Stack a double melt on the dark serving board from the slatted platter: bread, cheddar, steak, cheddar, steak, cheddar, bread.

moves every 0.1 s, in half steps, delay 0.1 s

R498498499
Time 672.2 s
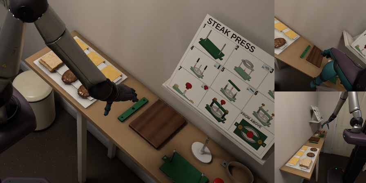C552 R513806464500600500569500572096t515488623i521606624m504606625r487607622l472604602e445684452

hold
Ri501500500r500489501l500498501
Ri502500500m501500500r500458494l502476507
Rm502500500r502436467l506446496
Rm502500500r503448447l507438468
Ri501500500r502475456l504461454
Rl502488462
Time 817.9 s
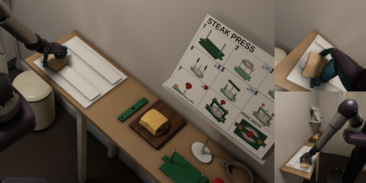C552 R436869572500600501568499573096t515488623i524606624m506606626r490540566l479539559e388741520

hold
hold
hold
hold
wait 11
R505502496500488500500
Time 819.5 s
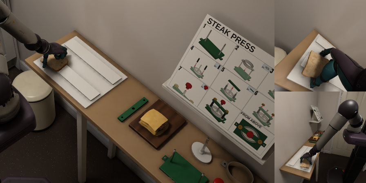C552 R436870571501600500568500573096t515488623i524606624m506606626r490540566l479539559e387741520

R506506494500474500500
R507510495502472501500
R504512497502478501500
R498508499502488501500
hold
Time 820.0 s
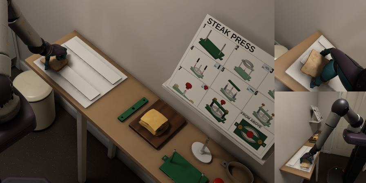C552 R437872571501600500556499583096t515488623i524606624m506606626r490540566l479539559e400739522

hold
Rt500510502i500492502m500494500
R502498497t500517501i500484501m500488499
Rt500515501i500485501m500489500
Rt500510500i500489500m500488500
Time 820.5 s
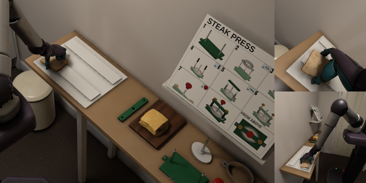C552 R437872571500600500555499583081t515500625i524594626m506598625r490540566l479539559e401739522

Rt500503500i500499500m500496500
Rt500503500i500498500m500496500r500500498l500500499
Rt500503500i500498500m500498500l500501498
R499494497r500500497
R499490497l500501498
R499482497t500502500m500498500
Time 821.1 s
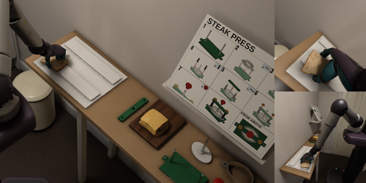C552 R437872571500600500555499583068t515506624i524588625m506590625r490541564l478540558e401739522

R501476498t500502500i500498500
R501468498t500502500
R501462498t500502500
R499456497m501499500
R499458497i500499500
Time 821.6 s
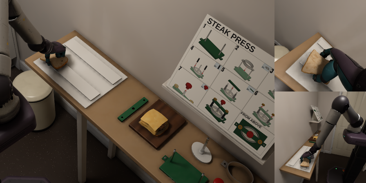C552 R437867571500600500555499583065t515508624i524587625m506589625r490540563l478540557e401734520

R499470497
Rm500499500r500500501l501499501
hold
hold
R516486488i500499500r500500501
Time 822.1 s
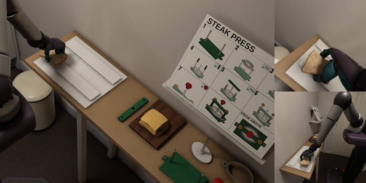C552 R437861571500600500555500583064t515508624i524586625m507588625r490540563l479539557e400729518

R534476476l500500501
R564470455500502500500e559462489
R587472439500504500500
R602476428
R609480423500504500500
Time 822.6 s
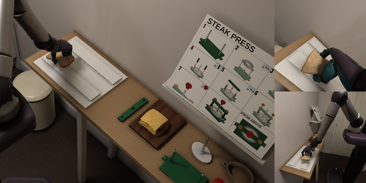C552 R448857564501600500556499583063t515508624i524586625m507588625r490540564l479539558e409724517

R609482423500504500500
R612482423500506500500
R611482424
R612482423502504501500
R612482423502504501500
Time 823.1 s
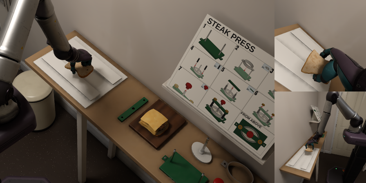C552 R474853546501600500559499581063t515508624i524586625m507588625r490540564l479539558e439717508

R612482423500504500500
R612480423500504500500
R610482422500504500500
R612482423500504500500
R612482423500504500500e585494413
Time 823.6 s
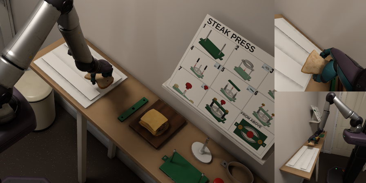C552 R496850531501600500561499579063t515509624i524586625m507588625r490540564l479539558e457714495

R612482423500504500500
R610482422500504500500
R611482424500504500500
R611484424502506501500
R611488424
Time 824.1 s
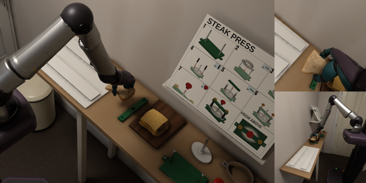C552 R522846513500600500564500577063t515509624i524586625m507588625r490540564l479539558e478714468

R609492423500504500500
R604494428
R598496431501504498500
R600500432501506498500
R601506430
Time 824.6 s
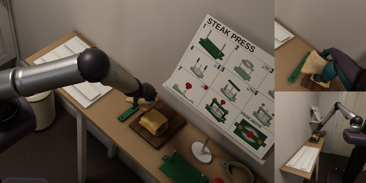C552 R542845499500600500566500575063t515509624i524586625m507587625r490540564l479539558e490723437

R584520439503504499500
R556536460
R526536482501502498500
R507524495
hold
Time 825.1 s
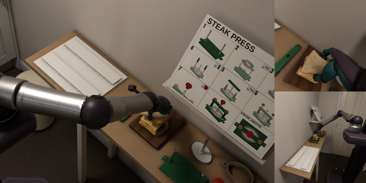C552 R557852489500600500568499574063t515509624i524586625m507587625r490540564l479539558e494746413

hold
hold
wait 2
R496496503
R495496504
hold
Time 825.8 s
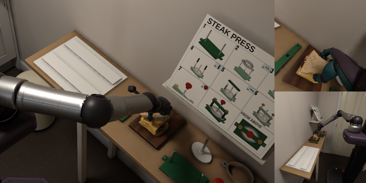C552 R557852489501600501568499573063t515509624i524586625m507587625r490540564l479539558e494746413

hold
hold
R496500500
R497512498
R498524499
R498532499
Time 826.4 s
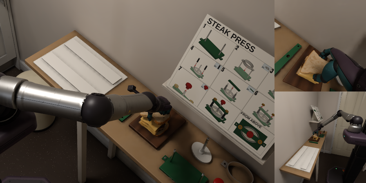C552 R557853489501600501568499573063t515509624i524586625m507587625r490540564l479539558e494747414

R497530501r500500501
R497518501t500495501i500505501m500504501
R497508501t500486500i500512501m500512500r500500501l500500501
Rt500481499i500518499m500518500r500500501
Rt500485498
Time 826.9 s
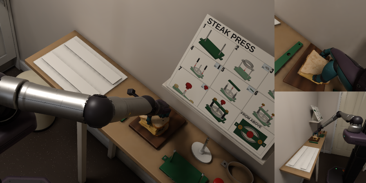C552 R557858489501600501568499574074t515503625i524592626m507592626r490540565l479539559e495749415

Ri500508498
hold
hold
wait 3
R497476498
R495452497
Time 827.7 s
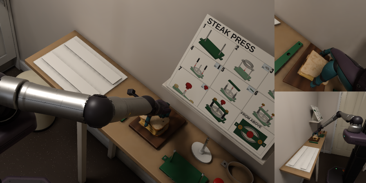C552 R557858489501600500568499574096t515488623i524606624m507606626r490540566l478539559e495749415

R483424481
R465412464
R444414441e453420437
R432426428e443422429
R433446431
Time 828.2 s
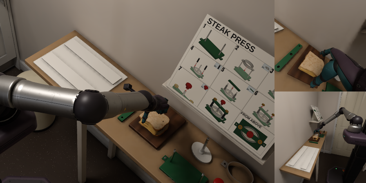C552 R549840480501600500568499573096t515488623i524606624m507606626r490540566l478539559e487733406

R447460447
R466478470
R484488487
hold
hold
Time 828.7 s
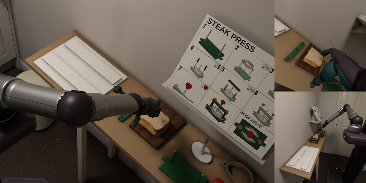C552 R542835473501600501568499573096t515488623i524606624m507606626r490540566l478539559e481726400

hold
hold
hold
hold
hold
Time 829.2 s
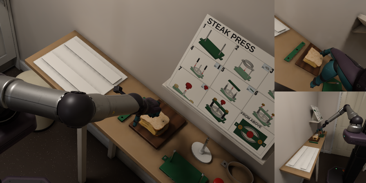C552 R542835473501600501568499573096t515488623i524606624m507606626r490540566l478539559e481727399

hold
hold
hold
hold
hold
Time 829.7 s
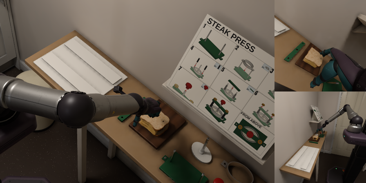C552 R542835473501600501568499573096t515488623i524606624m507606626r490540566l478539559e481727399

done
